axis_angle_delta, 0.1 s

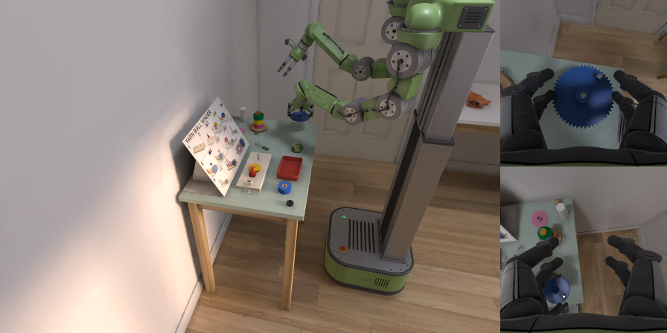R 585 -341 300, 57 -5 -82, -8 -100 0, 70, tips 18 -43 147, 18 43 147, -18 43 147, -18 -43 147. L 473 -233 105, 9 -59 -80, -99 -15 0, 86, tips 18 51 147, 18 -51 147, -18 -54 146, -18 54 146. Base. Camera 314 1327 902, 22 -77 -60, -97 -26 -3

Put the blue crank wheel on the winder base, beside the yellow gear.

right position: 0.0 0.0 0.0; rotation: -0.79 -0.62 0.01 0.1; gripper: 7.0; thumb: 0.0 0.0 0.0; index: 0.0 0.1 0.0; middle: 0.0 0.1 0.0; ring: 0.0 0.0 0.0
left position: 0.0 0.0 0.0; gripper: 8.7; thumb: 0.0 0.0 0.0; index: 0.0 0.0 0.0; middle: 0.0 1.3 0.1; ring: 0.0 -1.3 0.0
base: 0.1 0.0 0.3
